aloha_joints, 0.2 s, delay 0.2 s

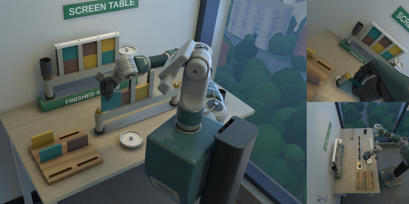R joints 102 53 -91 123 -119 89 -93, 518 -146 261, 4 2 -100, 96 -29 3, 7, tips 14 36 124, 24 57 126, 6 58 125, -10 42 56, -22 42 51. Torso joints 640. Base. Camera -298 678 1073, 47 -67 -58, -78 -62 7
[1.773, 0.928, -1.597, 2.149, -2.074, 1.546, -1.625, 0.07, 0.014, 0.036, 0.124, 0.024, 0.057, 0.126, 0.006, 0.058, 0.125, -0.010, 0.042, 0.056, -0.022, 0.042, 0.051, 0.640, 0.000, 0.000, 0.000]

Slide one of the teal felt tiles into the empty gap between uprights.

[1.841, 1.167, -1.523, 2.104, -1.964, 1.506, -1.910, 0.00, 0.016, 0.052, 0.118, 0.022, 0.049, 0.123, 0.006, 0.051, 0.122, -0.010, 0.042, 0.056, -0.021, 0.042, 0.051, 0.640, 0.000, 0.000, 0.000]
